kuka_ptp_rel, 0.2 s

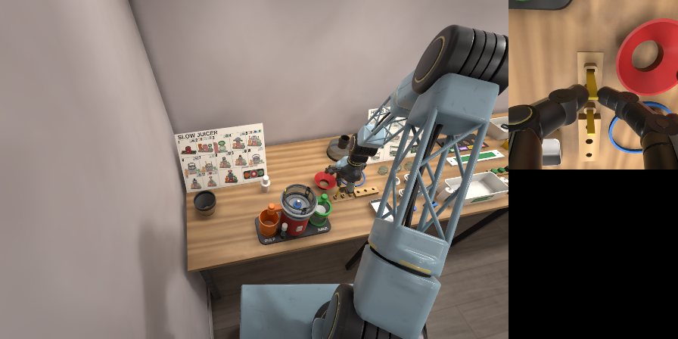R joints 26 47 8 109 -11 21 -21, 660 -205 109, 6 1 -100, 98 18 6, 7, tips 0 -17 175, 30 95 176, 0 14 178, -30 98 175. Torso joints 597. Base. Camera 18 203 984, 65 0 -76, -1 -100 0

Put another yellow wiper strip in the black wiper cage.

PTP_REL {A1 0.01, A2 -1.96, A3 0.19, A4 0.60, A5 0.55, A6 1.27, A7 0.45}
GRIP(0.0)
